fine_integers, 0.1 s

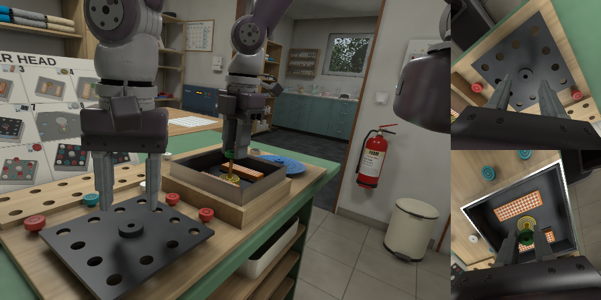R 408 98 108, 0 1 -100, -98 21 0, 29. L 402 351 88, 0 -1 -100, 70 71 -1, 49. Base. Camera 121 534 262, 56 -78 -28, -80 -60 9
40811,9801,10848,-19665,24414,32,2874,40226,35146,8807,11913,29051,-113,4876,0,0,0

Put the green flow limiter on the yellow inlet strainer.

40776,9878,10455,-19657,24430,26,1685,40235,35144,8810,11914,29054,-119,4876,4,-3,0
